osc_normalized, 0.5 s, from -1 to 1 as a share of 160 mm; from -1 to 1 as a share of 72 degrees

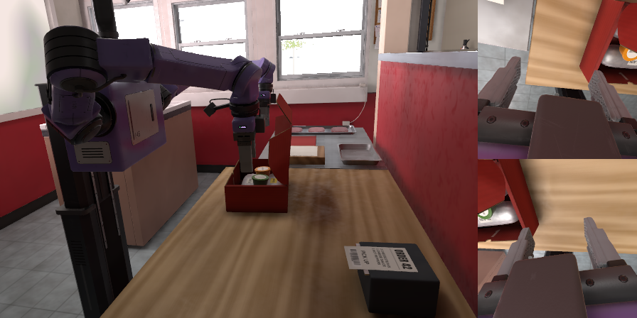R 484 -185 1022, 0 17 -98, 1 -98 -17, 69. L 480 329 1017, 0 -17 -99, 1 -99 17, 94. Base. Camera 603 -975 1264, -17 94 -29, 99 16 -6

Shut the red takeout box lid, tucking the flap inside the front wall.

[0.268, -0.019, 0.012, 0.019, 0.002, 0.000, -1.00, 0.269, -0.017, 0.027, -0.017, 0.002, 0.000, -1.00, 0.000, 0.000, 0.000]
